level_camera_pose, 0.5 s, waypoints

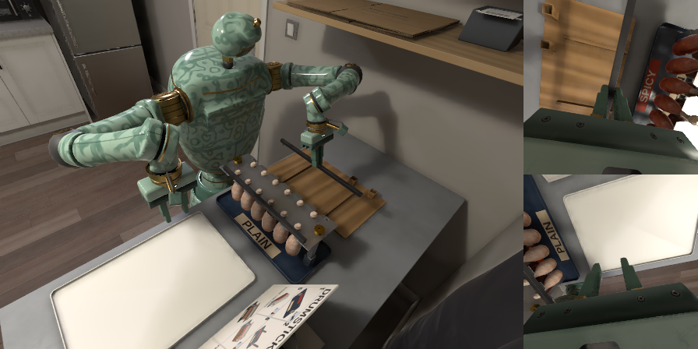R -177 511 402, 0 100 0, -76 0 -65, 36. L 225 573 688, 17 97 -19, -76 0 -65, 12. Base. Camera 754, 4 68 73, 100 -6 0
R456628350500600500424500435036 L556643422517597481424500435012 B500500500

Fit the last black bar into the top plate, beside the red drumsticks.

L536635403517597480424500435000
